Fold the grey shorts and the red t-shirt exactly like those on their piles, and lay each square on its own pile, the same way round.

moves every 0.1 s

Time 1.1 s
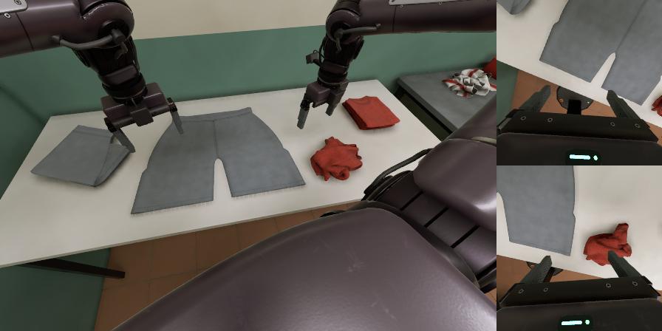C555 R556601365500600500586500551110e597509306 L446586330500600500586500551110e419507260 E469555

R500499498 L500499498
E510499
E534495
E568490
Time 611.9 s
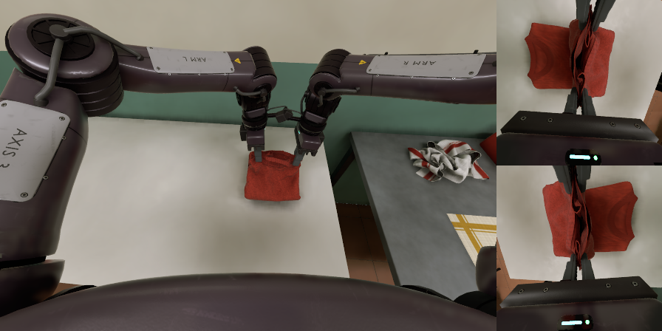C555 R541621340487598485506516599008e596526296 L511620343511598484494485401007e448528307 E500554

hold
L499500499499500500500
hold
R500500503 L499501502
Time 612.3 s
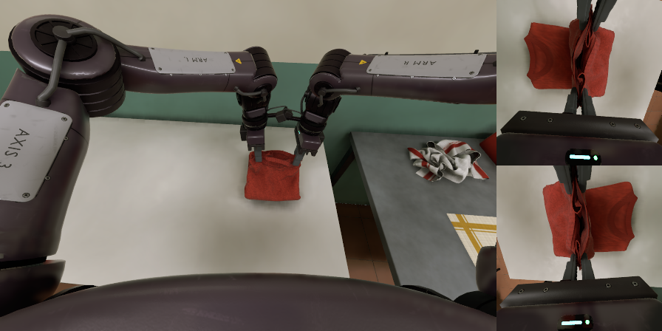C555 R541621340487598486506515599008e596526296 L511620343511598484494484401007e448528307 E500554

R500501507499500500500 L499501506
R500503510 L500503509
R500504512 L500505512499500499500
R501506513 L500507513
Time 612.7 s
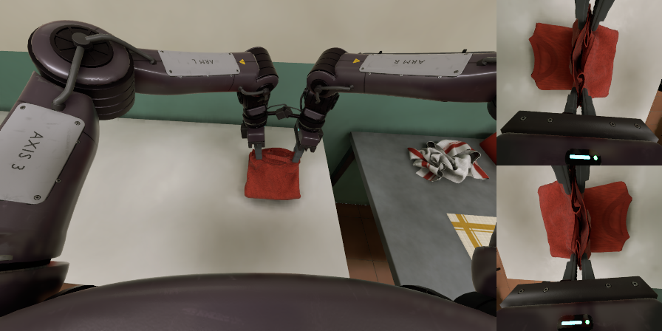C555 R541622344487598485506516598008e593527298 L512621347511598483494484401007e452530308 E500554

R501507514499500500500 L500508513
R501508514 L501509513499500500500
R501510514 L500511513
R501511514 L500513512
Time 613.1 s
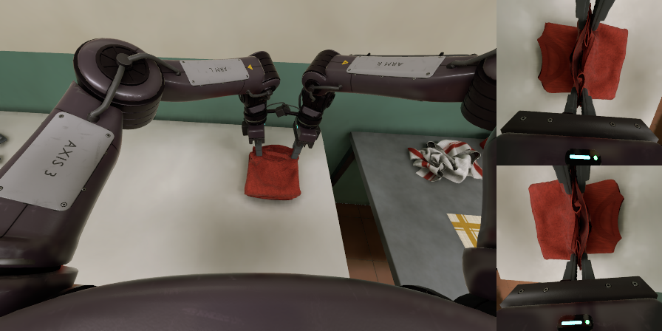C555 R542627351487598483506517598008e587530302 L512626354511598481494482402007e460535307 E500554

R500513513 L500514511
R500515511 L500516509
R500516509 L499517508e520520496
R500516508 L499516506e517518496
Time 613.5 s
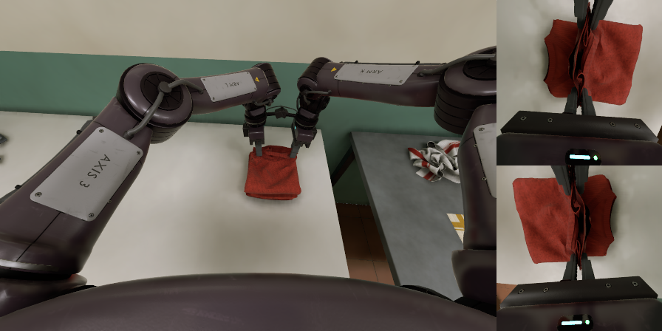C555 R543633357487598483506517598008e582535304 L513634359511598481494482402007e468542306 E500554

R500515505 L499515504e514518495
R500514503 L499515502
R499513502 L499514501
R499511501 L498512500
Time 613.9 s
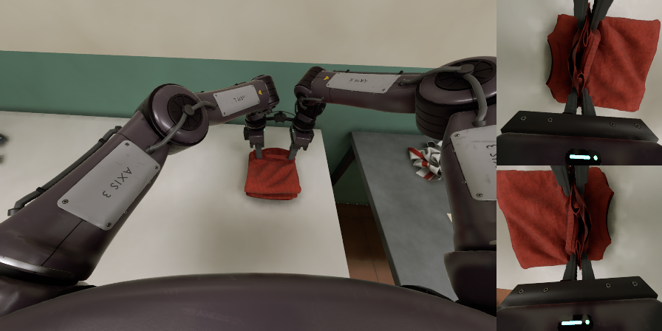C555 R543640359487598483506517598008e578539306 L513640362511598481494482402007e472548305 E500554

R499510500 L498510498
R500507499 L498506497
hold
R500502498 L498503496
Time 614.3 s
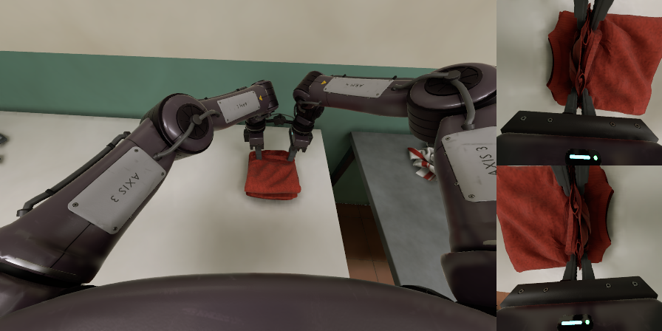C555 R543642360487598484506517598008e578541307 L513643363511598482494482402008e474551305 E500554

hold
hold
hold
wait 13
R499501498500499499505 L498501497500500500506
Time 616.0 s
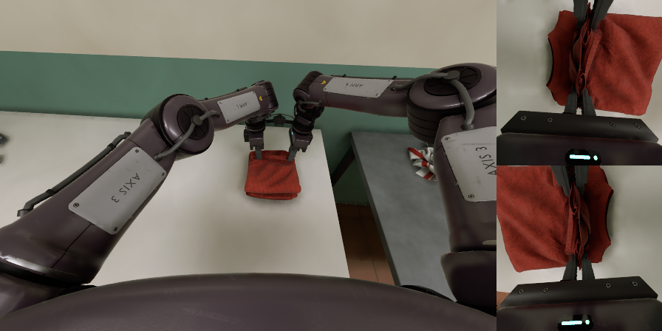C555 R543642360487598484506517598008e577541307 L513643363511598482494482402008e474551305 E500554

R499500499500499499512 L497500497501500500513
R500500499501500499500 L497499497
R500500500501500499520 L497499497501500500521
R499498500502500500500 L497498497502500500500
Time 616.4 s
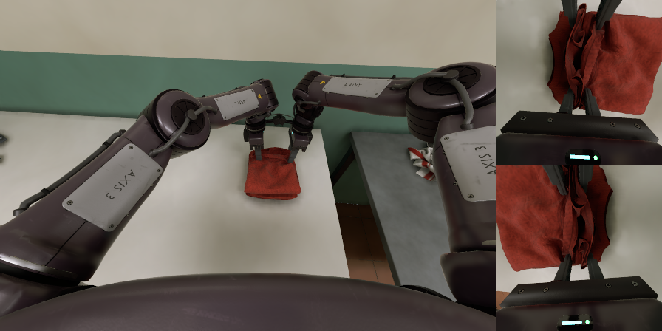C555 R543642361488598484505516599028e577541307 L513642362511598483494484401026e472549305 E500554

R499496501503500500508 L497497498503500500517
R499496502503500500500 L497496501503500499500
R499497503504500500508 L498496502503500499508
R499497505504500500500 L499497503504500500500
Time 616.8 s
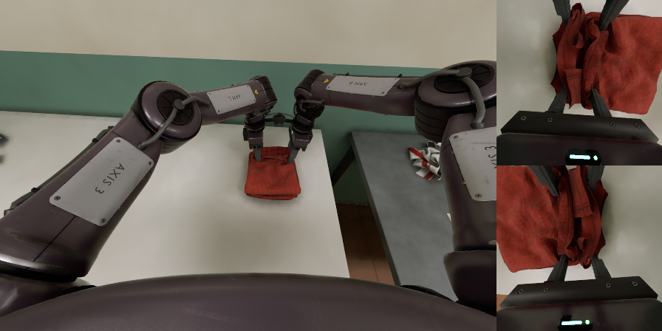C555 R543641363488599490505511599044e579540306 L513641364512599488494489401044e469547306 E500554

R500497505504500499508 L499497505504500500507
R500497505504500499500 L499497505504500500500
R500497506503500500500 L498497505504500500500
R499497506503500500500 L499498504503500499500
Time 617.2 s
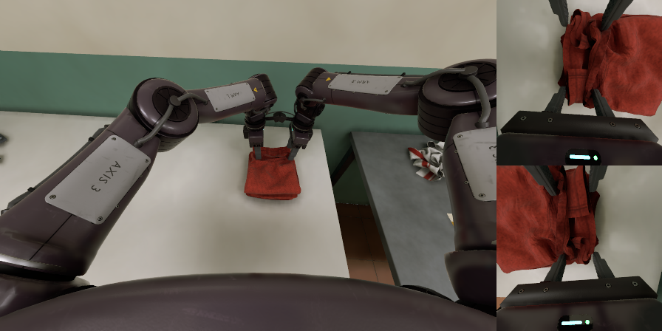C555 R543640366488599495505506600052e580539306 L513640367512599494494494400051e468546306 E500554

R499498505504500500500 L499498505503500499500
R499498505504500500500 L498498505504500500500
R500497506503500500503 L499497504504500500503
R500497506503500499500 L499497505503500500500
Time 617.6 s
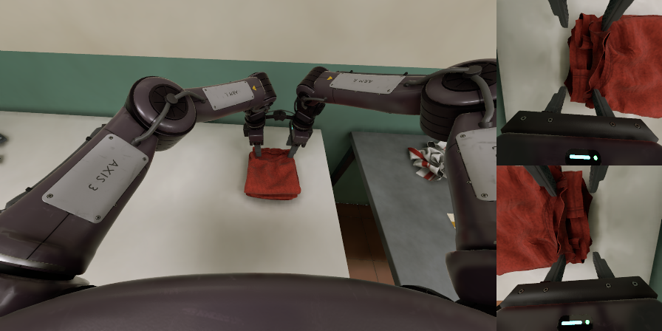C555 R543640368488599499505501600052e581539305 L513640370512599498494499400051e467546307 E500554

R500498506503500499500 L498498505503500500504
R499498506503500500500 L499499505503500499500
R499498507504500500504 L499498506503500499505
R500498507504500500500 L499498506504500500500
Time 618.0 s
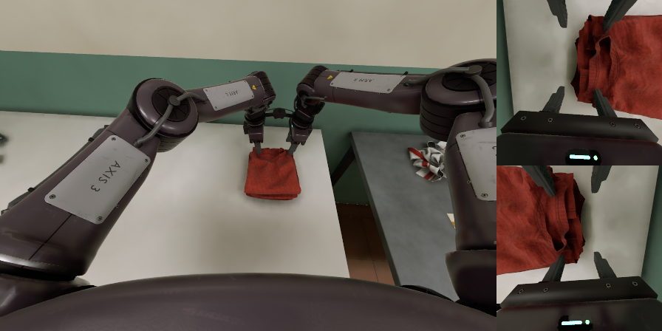C555 R543639372489599505505496600056e581539305 L514639374513599503494504400056e468546306 E500554

R500498506503500500500 L499498505504499500500
R500498503 L498498502
R499499500
hold
hold
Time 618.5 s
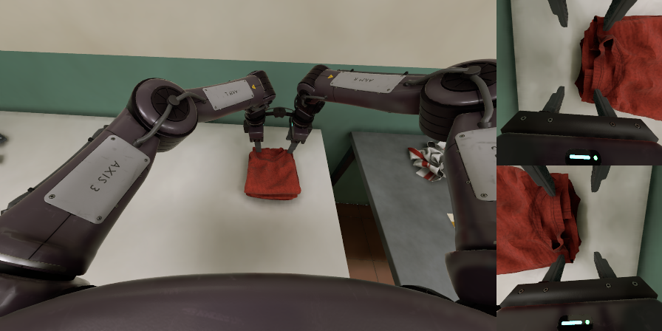C555 R543639374489599507505494600056e581539305 L514639375513599506495506400056e468546306 E500554

hold
hold
L498499497
L497499496
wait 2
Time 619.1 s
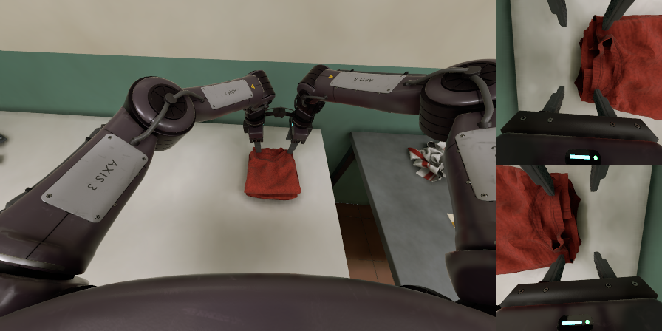C555 R543639374489599507505494600056e581539305 L513639375513599506495507400056e467546307 E500554

hold
R499496498 L499496497
R499492498501501500497 L499493497500501500497
R500489498 L498490497
R500489497500500500494 L498488496500500500494
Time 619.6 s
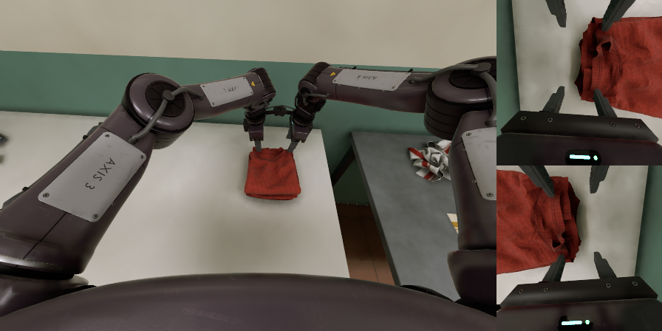C555 R543636374488599508506493600056e582538305 L514637375513599506494507400055e467544307 E500554

R499488496500500500500 L498488496
R499488495501501500492 L498489496500500500497
R499489494500501500500 L498489494
R498490492499500500497 L497490492499500500497
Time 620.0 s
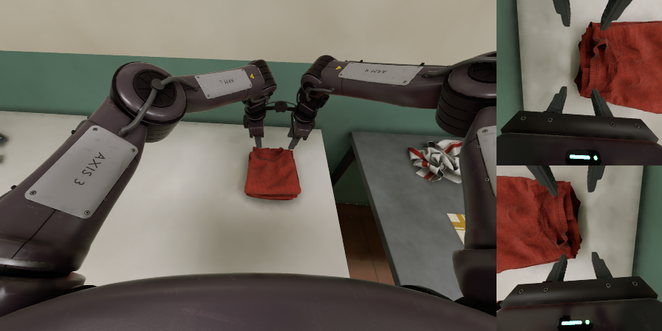C555 R543632373488599508506493600047e584535304 L514632374513599506494507400047e464540307 E500554

R497491488 L493492488
R496492484499500500500 L491492484499500500500
R496493482498500500500 L490493482499500500500
R496494482498500500496 L491494481498500500496
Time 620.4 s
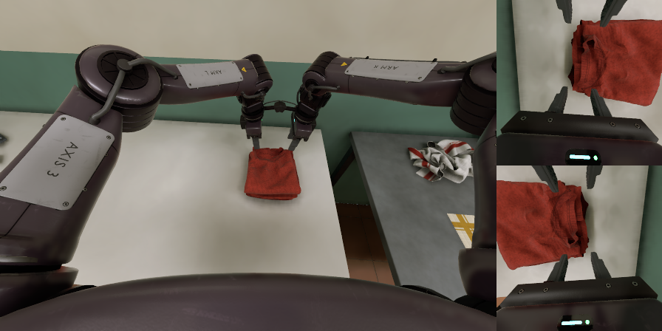C555 R542628367488599506506495600044e588533302 L511629368512599504494505400044e456535308 E500554

R496496483 L491496482
R497497485 L493497485
R498498491 L495498491
hold
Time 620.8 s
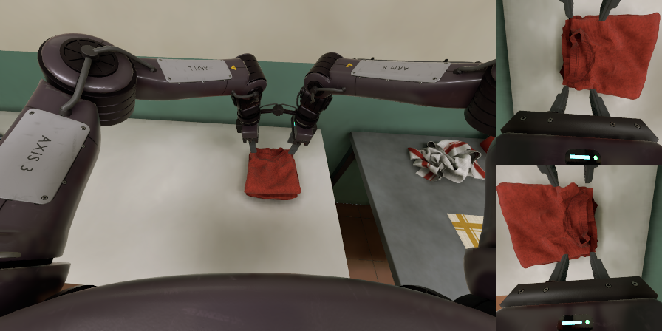C555 R541627361488599505506496600040e591532300 L508627363512599503494504400040e450533308 E500554

hold
hold
hold
L499499498
hold
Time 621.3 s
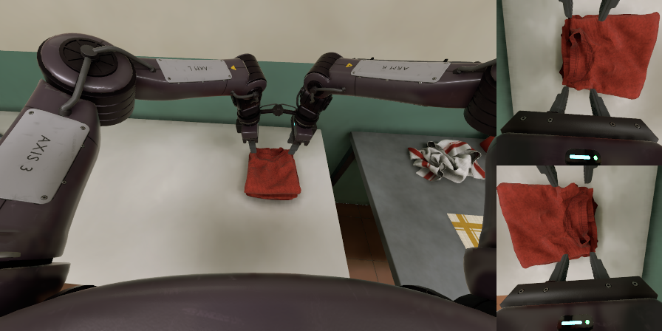C555 R541627361488599505506496600040e591532300 L508627363512599503494504400040e450533308 E500554

L500499499
hold
hold
hold
R498503499 L498503499
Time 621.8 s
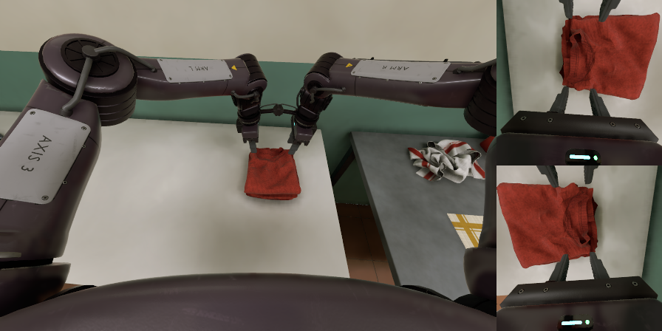C555 R541627361488599505506496600040e591532300 L508627363512599503494504400040e450533308 E500554

R497507500 L498507499
R496509501 L499510499
R496510501500500500497 L500510500500500500497
R496511501 L499511500
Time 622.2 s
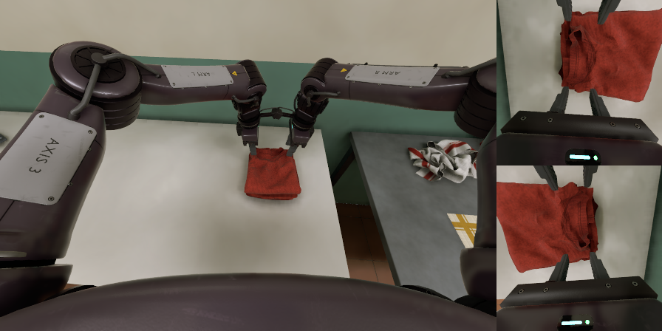C555 R540631362488599505506496600040e589534301 L508632363512599503494503400040e451536309 E500554

R496511501 L499511500
R496510501 L499511501
R497510502500499499500 L499511501500499500500
R498510503 L499511501
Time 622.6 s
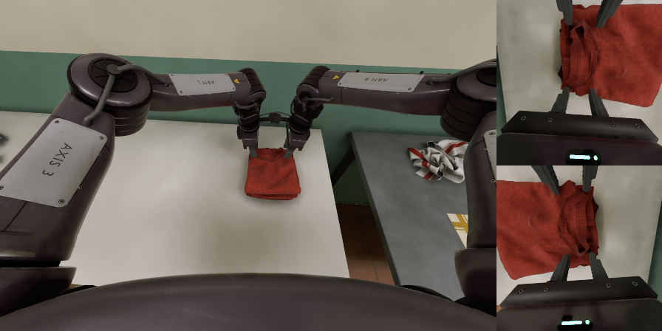C555 R539636363488599505506496600037e586537303 L508636364512599502494503400037e453539309 E500554

R498509502 L499510501
R500508502 L499508502
R501508502500500500497 L499507503
R501505503500500500509 L499505503500500500497
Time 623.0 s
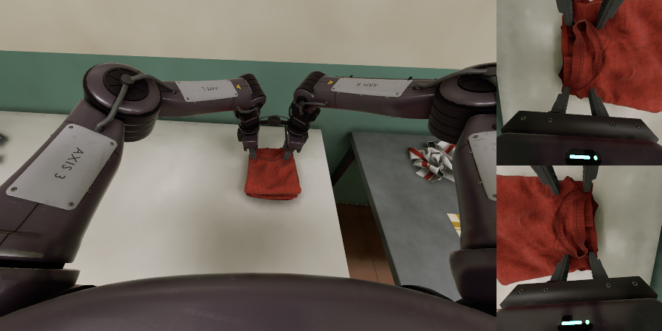C555 R539640365489599504505496600037e584540304 L508640366512599502495503400037e455543309 E500554

R501501504 L499502503500500500509
R501500505 L499500504
R502500505 L499499505
R502499505 L499499505
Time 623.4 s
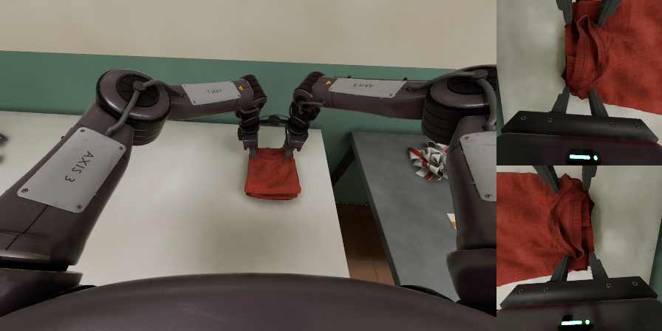C555 R540641367489599504505496600037e583541305 L509642368512599502494503400036e458544309 E500554

R502499504 L499500505
R503499504 L499500505
R503499504 L500499504
R502499504 L499499504
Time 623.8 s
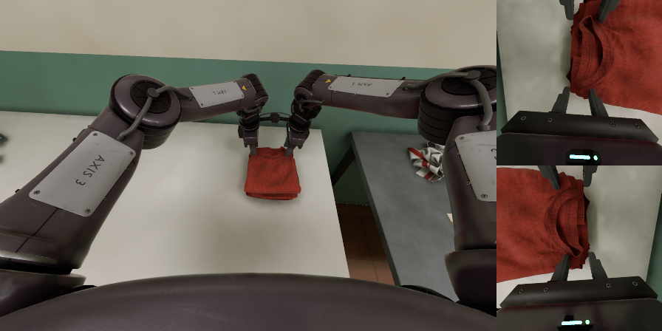C555 R541641370489599504505496600036e581541305 L509642371512599502494503400036e462546308 E500554

R502499503e492499503 L499499503
R501499501
hold
R499500498
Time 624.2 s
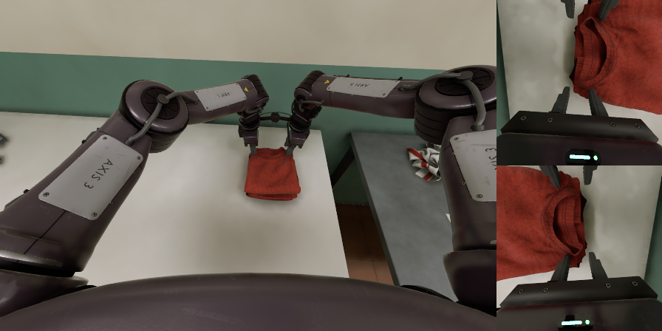C555 R542642371489599504505496600036e580541306 L509643373512599502494503400036e464548308 E500554

hold
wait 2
L498499497
L497500497
hold
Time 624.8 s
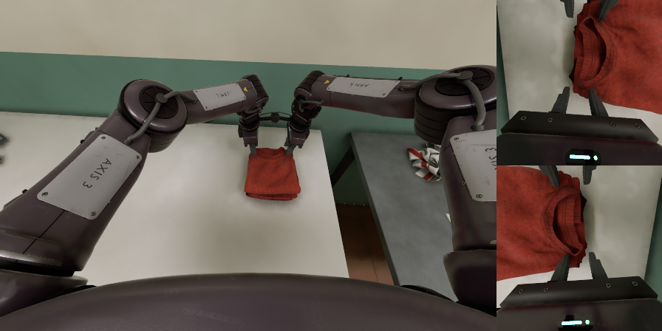C555 R542642371489599504505496600036e580541306 L509643373512599502494503400036e463548308 E500554

hold
hold
R499501498 L499500498
R499502498 L499501498
R500503499 L499502497
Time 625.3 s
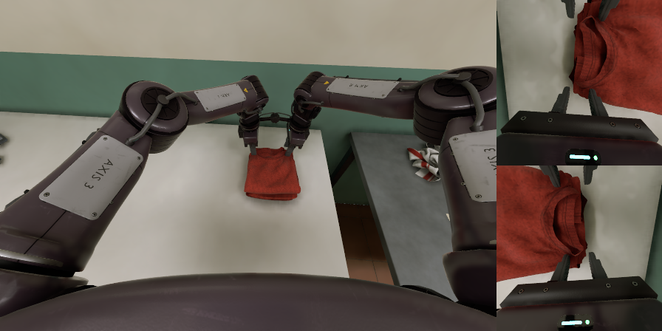C555 R542643371489599504505496600036e580542306 L509644373512599502495503400036e464548308 E500554

R500503499500501501500 L498503497
R499504499 L498503497
R499505499500500500500 L499503498
R499505498 L499503498501500500500
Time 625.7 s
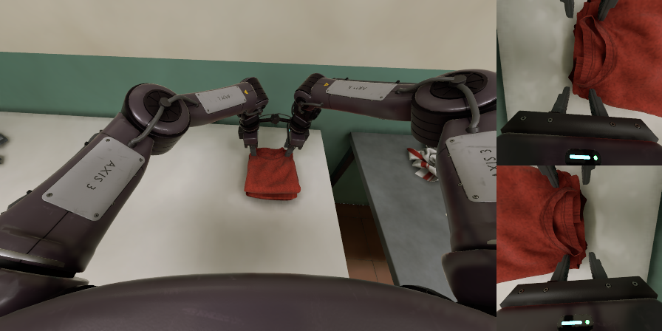C555 R542644372488599504506497600036e580543306 L509645373512599503495503400036e464549308 E500554

R499505498 L499504498
R499505499
hold
R499505499500500500500
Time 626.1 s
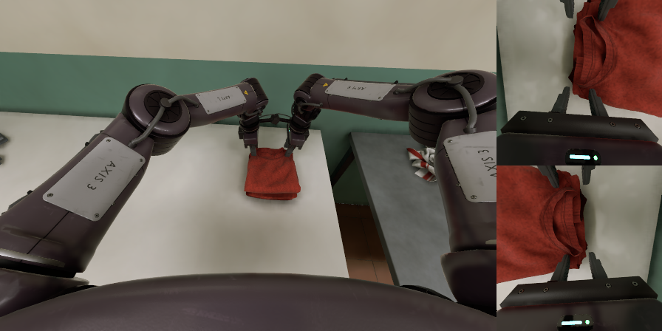C554 R542644372488599504506497600036e579543307 L509645373512599503495504400036e464549308 E500554

hold
hold
hold
R499500498 L499499498
R499496498501500500503 L499494498500501500503
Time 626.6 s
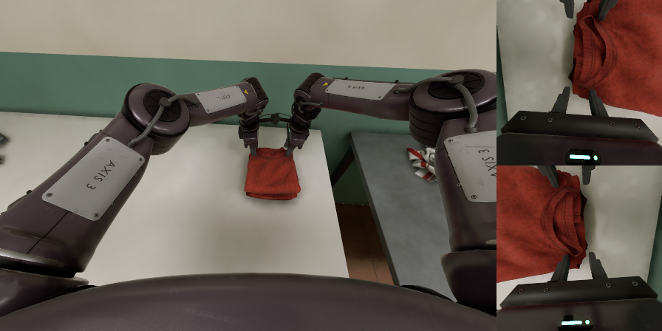C555 R542644372488599503506497600036e579543307 L509644373512599503494503400036e464549308 E500554

R499491498 L499489498
R499486497 L498485497501500500504
R499484497 L498483496
R499485495500500499509 L498484495500500499508
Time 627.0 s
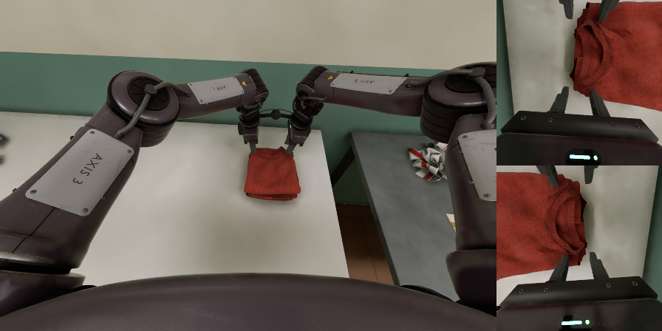C555 R541639371488599504506497600046e582540305 L509638372512599503494504400047e461544308 E500554

R499485489 L499485489
R499485481499500500510 L498486482499500500510
R499487471 L498488470
R499490464499500500504 L499490463499500500504
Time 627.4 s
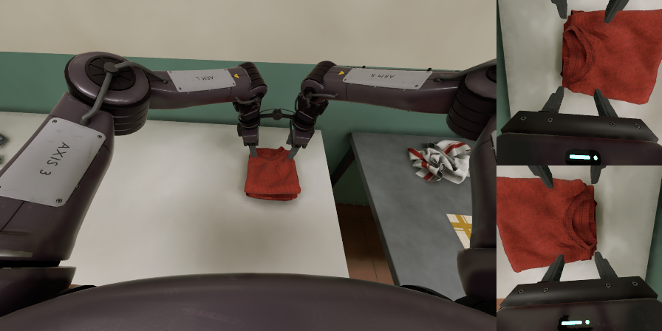C555 R541633363488599503506497600058e588536302 L509633365513599502494503400058e453538309 E500554

R499494463e517493490 L499493463499500500500
R498497467499500500503 L499497466498500500504
R499500470 L499500469
R499501472499500500503 L499501471
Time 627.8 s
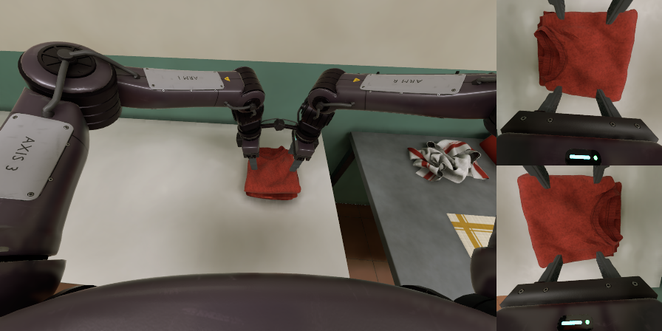C555 R541632347488599502506499600069e597533297 L509631349513599501494501400066e443535309 E500554

R499501473 L499502473
R499501475499500500500 L499501476499500500504
R498502479 L499501479
R498502483 L499502482
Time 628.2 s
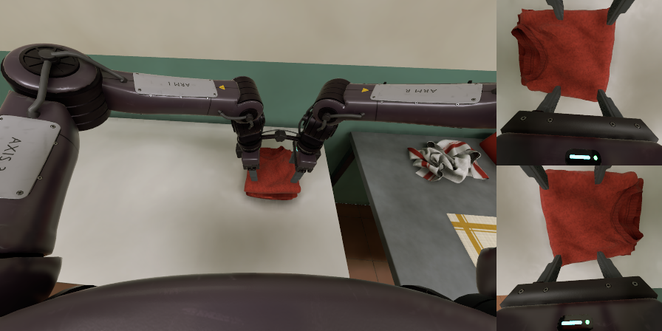C555 R541632338488599501506499600069e602533294 L509632339512599500494501400070e438536309 E500554

R499501490 L499502490
hold
hold
L499499499
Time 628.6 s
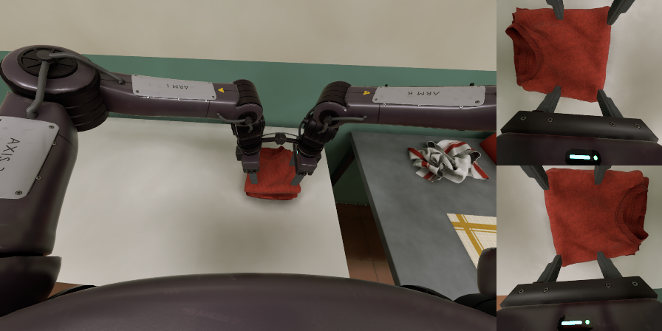C555 R541633336488599501506500600069e603534293 L508632338512599500494500400070e437536309 E500554

hold
R499501498 L499500499
R499503498 L499503499
R500506499 L500506499
R500507500 L500508499
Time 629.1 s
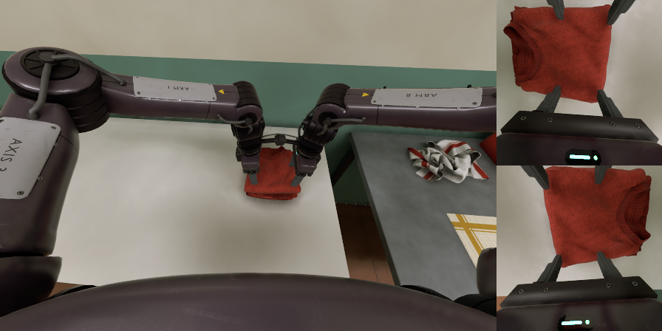C555 R541634336488599501506500600069e603534294 L508633338512599500494500400070e437537309 E500554

R499509499 L499510499
R499509499 L499510499
R499510499500500500500e495503504 L499510499
R500510499 L499510499499500500500e506504501
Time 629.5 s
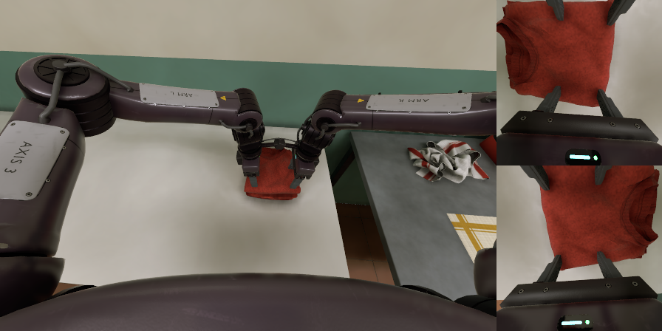C555 R541639336488599501506500600069e602536295 L509638338512599500494500400070e438539309 E500554

R500509499 L499510499
R500509499 L500509499
R499508499 L500509499
R499507499 L499507499
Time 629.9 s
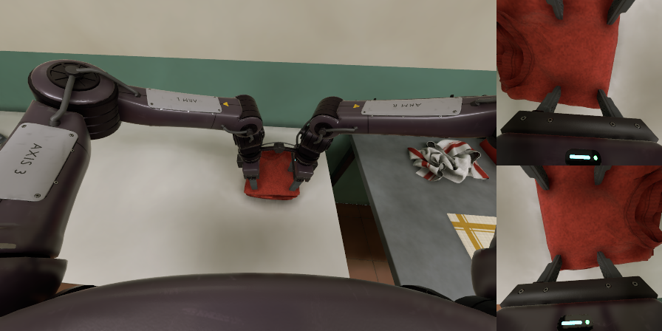C555 R541642336488599501506500600068e601538296 L509642338512599499494499400070e440541310 E500554

R499505498 L499505499
hold
hold
hold
hold
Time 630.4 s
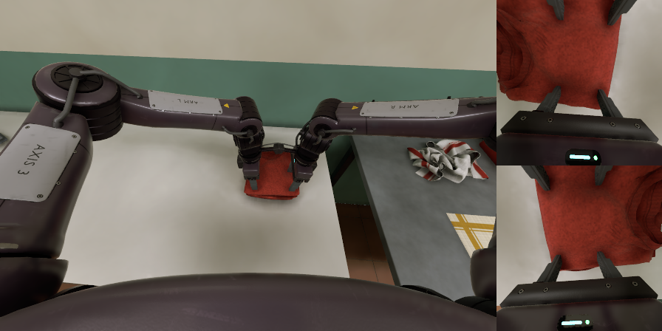C554 R541643337488599501506500600068e601538296 L509643339512599499494500400070e440542310 E500554

R499498499 L499498499
R499494499499500500500 L499493499
R499489499 L499489499
R499485499 L499485499
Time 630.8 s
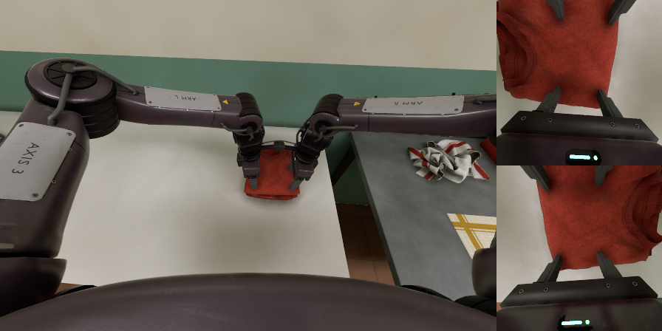C555 R541640336488599500506501600069e601537295 L509640338512599498494499400070e439540309 E500554

R500483498 L499482498
R500481498500500500505 L499481498501499500503
R500481499 L498481499
R502481501500500499510 L496481501500500501508
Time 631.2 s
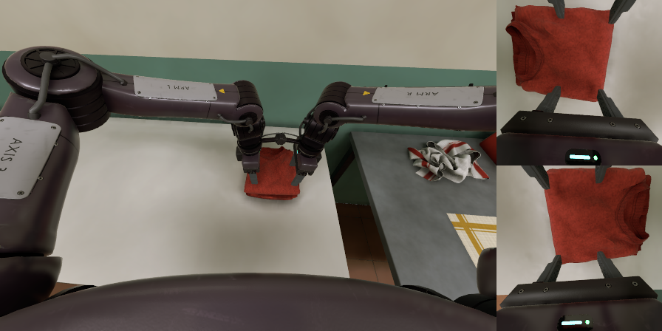C555 R541632337488599500506501600077e603534294 L508632338512599500495500400078e437536309 E500554

R507481501 L493481501
R511481501500500499505e504488494 L489481502500500501505
R515482501500500499500 L484482503500500502500
R518483502500500498504 L481483504500500501504e492487496
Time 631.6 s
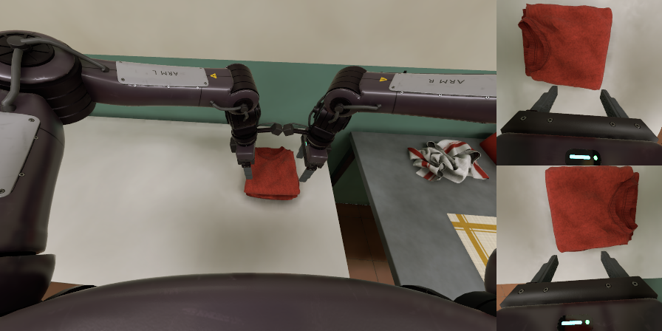C555 R547625338489599500506501600088e605529290 L503624340510600499495500400087e434531307 E500554

R519485503 L481485505500500501500
R520486503500500499503 L481486505500500501503
R518488503 L482488504
R515491502500500499500 L485491503
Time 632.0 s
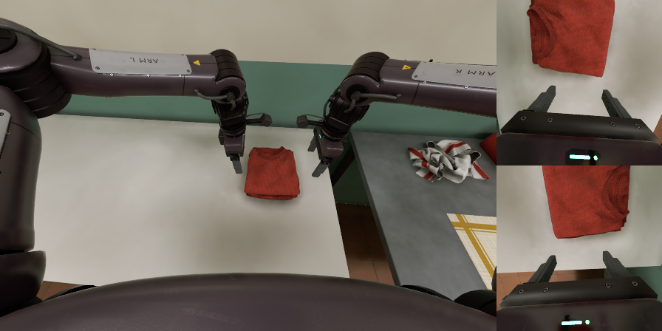C555 R555619339491600500506500600090e609527286 L496619342509600499495500400090e429527305 E500554

R507495500 L491495501
R502498499
hold
hold
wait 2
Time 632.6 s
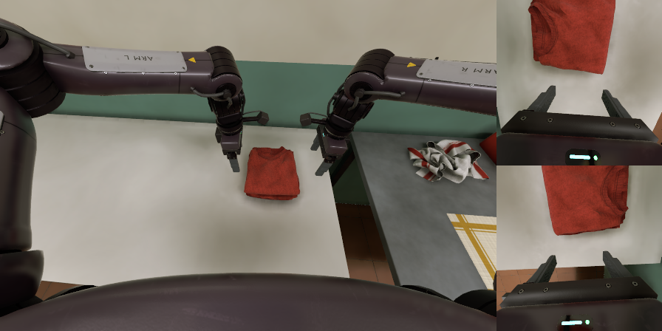C555 R557619339491600500506501600090e610527286 L494618343509600499495500400090e428526305 E500554

L500499500
hold
hold
R499499499 L500500499
hold
